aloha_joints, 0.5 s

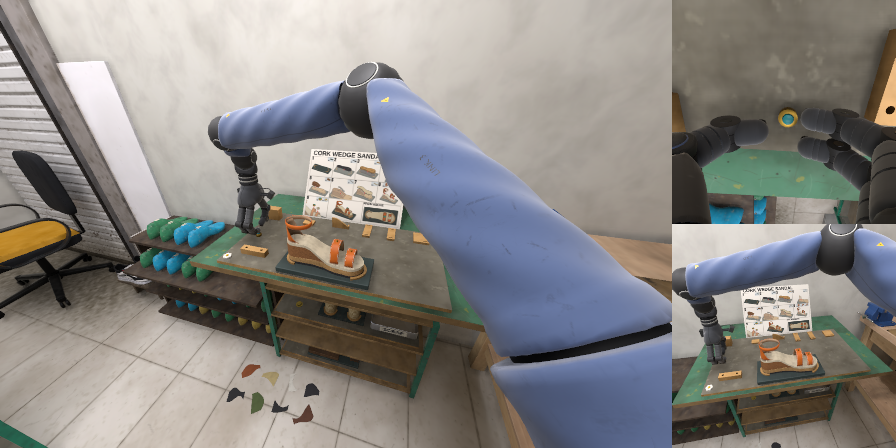R joints 116 -5 -121 63 -72 37 2, 900 154 42, 1 0 -100, -91 42 0, 28, tips 0 -26 158, 15 24 160, -15 24 160. Torso joints 513. Base. Head -9 30. Camera 147 -16 473, 85 -14 -50, -16 -99 0
[2.023, -0.086, -2.106, 1.099, -1.251, 0.647, 0.038, 0.18, 0.000, -0.026, 0.158, 0.015, 0.024, 0.160, -0.015, 0.024, 0.160, 0.513, 0.000, 0.000, 0.000, -0.164, 0.519]

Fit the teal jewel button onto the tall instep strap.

[1.996, -0.075, -2.098, 1.125, -1.234, 0.609, 0.062, 0.19, 0.000, -0.026, 0.159, 0.015, 0.025, 0.159, -0.015, 0.024, 0.159, 0.513, 0.000, 0.000, 0.000, -0.162, 0.521]
